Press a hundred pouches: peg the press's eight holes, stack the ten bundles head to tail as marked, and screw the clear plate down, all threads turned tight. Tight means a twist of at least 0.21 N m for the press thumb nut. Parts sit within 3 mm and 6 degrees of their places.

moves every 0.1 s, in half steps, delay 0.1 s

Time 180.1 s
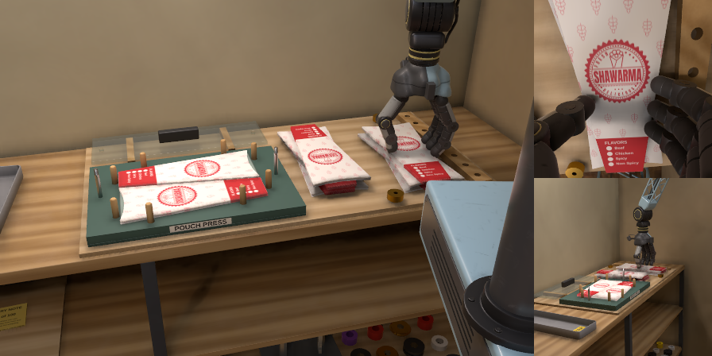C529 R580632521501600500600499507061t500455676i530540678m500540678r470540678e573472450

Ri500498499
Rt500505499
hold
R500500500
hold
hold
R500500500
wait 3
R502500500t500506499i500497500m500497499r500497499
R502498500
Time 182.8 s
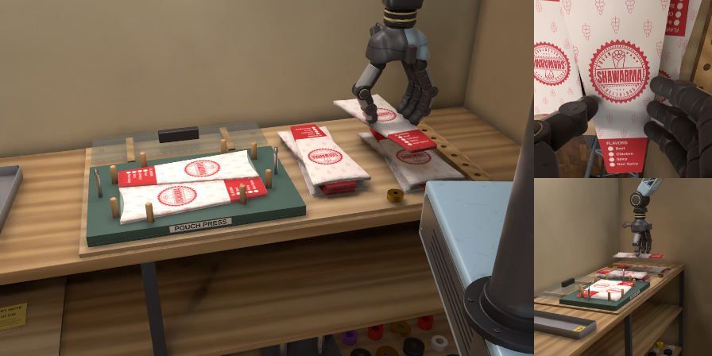C529 R562612514501600500596499529056t500459675i530539678m500538678r470538678e570460435

R372500451500438500500
R372498451500438502500
R374500451500438502500
R374500451500438502500
R372500449500438500500
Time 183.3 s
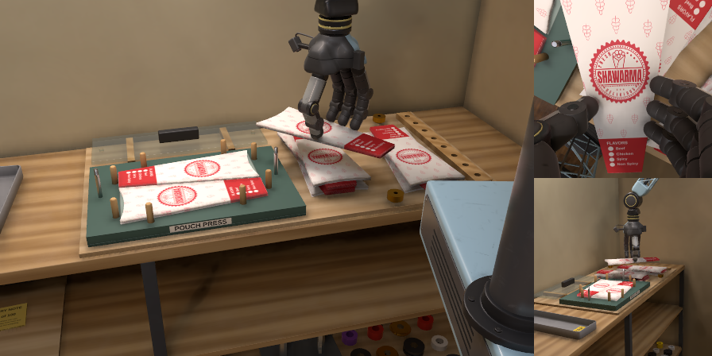C529 R530613502501600500567499574056t500459675i530538678m500538678r470538678e562460429

R372500449500440500500
R374500451500440502500
R376500452498438502500
R376498452498438502500
R377500454500440502500
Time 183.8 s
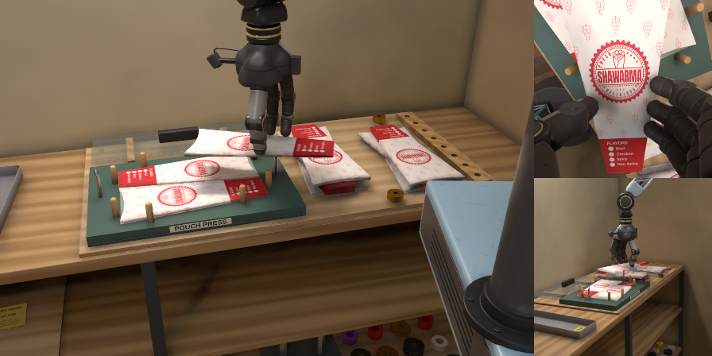C529 R499612490501600500519499598056t500459675i530538678m500538678r470538678e553463426

R383502454500446502500
R399502462500464502500
R416504467500482500500
R442508477
R463512483
